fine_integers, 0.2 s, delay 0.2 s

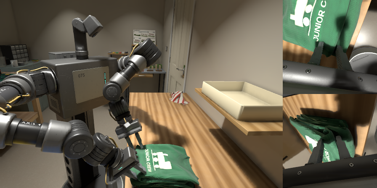R 557 -112 93, 30 61 -74, -54 -53 -65, 31. L 455 -6 91, 44 11 -89, -65 -64 -40, 32. Base. Camera 838 -451 566, -60 73 -34, 77 64 2
55705,-11166,9291,-22512,8394,-907,3133,45518,-627,9071,-25573,11455,-5226,3161,0,0,0

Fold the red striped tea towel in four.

54549,-12385,10459,-22935,8665,-632,3633,44398,-1654,9944,-26757,11736,-4777,3562,0,0,-1
